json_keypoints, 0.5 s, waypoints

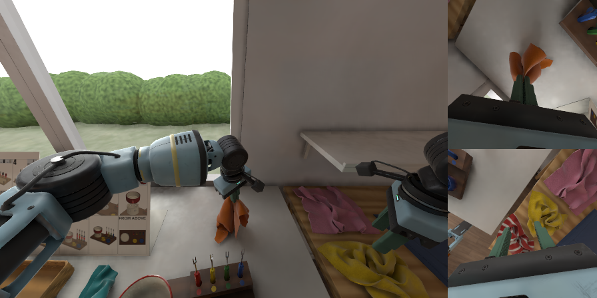R 387 -340 258, 10 0 -100, 78 -63 8, 49. L 564 -37 182, 19 -9 -98, -58 79 -19, 2. Base. Head 0 29. Camera 192 0 577, 88 0 -48, 0 -100 0
{"right": {"points": [375.2, -340.6, 377.2, 360.3, -318.9, 255.1, 413.8, -361.9, 260.4]}, "left": {"points": [540.9, -26.0, 299.5, 557.8, -28.4, 180.2, 570.8, -46.0, 184.4]}, "base": [0.0, 0.0, 0.000], "head": [0.000, 0.499]}

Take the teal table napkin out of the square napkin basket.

{"right": {"points": [375.2, -340.5, 377.2, 360.4, -318.8, 255.2, 413.9, -361.8, 260.4]}, "left": {"points": [608.2, 30.9, 197.2, 632.5, 29.4, 79.0, 646.5, 10.0, 84.7]}, "base": [-0.1, 0.1, 0.000], "head": [0.002, 0.500]}
